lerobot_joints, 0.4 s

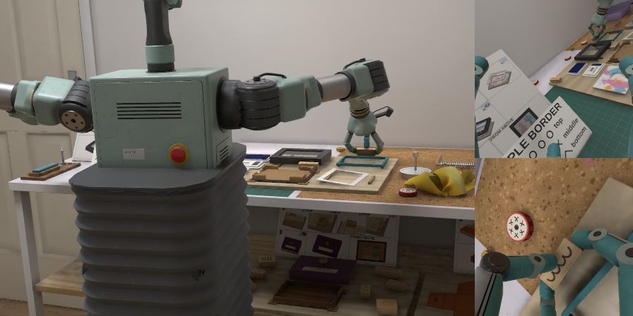R joints 95 42 -112 61 -111 56 20, 725 -405 844, 52 -8 -85, -84 13 -52, 34, tips 0 -4 137, 34 10 145, -34 9 145. L joints 30 103 -48 124 22 32 142, 434 316 1029, 65 -75 -10, -74 -66 11, 142, tips 0 82 147, 71 -41 147, -71 -41 147. Torso joints 268. Base. Camera -1410 -550 1313, 94 25 -22, 25 -97 -5
{"right_j1.pos": 95.3, "right_j2.pos": 41.6, "right_j3.pos": -111.8, "right_j4.pos": 61.1, "right_j5.pos": -110.6, "right_j6.pos": 56.4, "right_j7.pos": 20.0, "right_grip.pos": 24, "right_thumb_x.pos": 0.0, "right_thumb_y.pos": -4.4, "right_thumb_z.pos": 136.9, "right_index_x.pos": 34.0, "right_index_y.pos": 10.3, "right_index_z.pos": 145.0, "right_middle_x.pos": -33.7, "right_middle_y.pos": 9.5, "right_middle_z.pos": 145.0, "left_j1.pos": 29.8, "left_j2.pos": 102.6, "left_j3.pos": -48.2, "left_j4.pos": 123.5, "left_j5.pos": 21.9, "left_j6.pos": 31.7, "left_j7.pos": 142.3, "left_grip.pos": 100, "left_thumb_x.pos": 0.0, "left_thumb_y.pos": 82.0, "left_thumb_z.pos": 146.6, "left_index_x.pos": 71.1, "left_index_y.pos": -41.1, "left_index_z.pos": 146.5, "left_middle_x.pos": -71.1, "left_middle_y.pos": -41.0, "left_middle_z.pos": 146.5, "t1.pos": 267.9, "forward.pos": 0.0, "left.pos": 0.0, "turn_left.pos": 0.0}

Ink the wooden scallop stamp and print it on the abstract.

{"right_j1.pos": 101.1, "right_j2.pos": 39.2, "right_j3.pos": -113.4, "right_j4.pos": 68.6, "right_j5.pos": -114.8, "right_j6.pos": 63.0, "right_j7.pos": 27.2, "right_grip.pos": 14, "right_thumb_x.pos": 0.0, "right_thumb_y.pos": -2.7, "right_thumb_z.pos": 136.5, "right_index_x.pos": 2.4, "right_index_y.pos": 1.3, "right_index_z.pos": 131.5, "right_middle_x.pos": -1.9, "right_middle_y.pos": 1.2, "right_middle_z.pos": 131.3, "left_j1.pos": 29.7, "left_j2.pos": 102.6, "left_j3.pos": -48.1, "left_j4.pos": 123.5, "left_j5.pos": 21.9, "left_j6.pos": 31.7, "left_j7.pos": 142.3, "left_grip.pos": 100, "left_thumb_x.pos": 0.0, "left_thumb_y.pos": 82.0, "left_thumb_z.pos": 146.6, "left_index_x.pos": 71.1, "left_index_y.pos": -41.1, "left_index_z.pos": 146.5, "left_middle_x.pos": -71.1, "left_middle_y.pos": -41.0, "left_middle_z.pos": 146.5, "t1.pos": 267.9, "forward.pos": 0.1, "left.pos": 0.1, "turn_left.pos": 0.0}
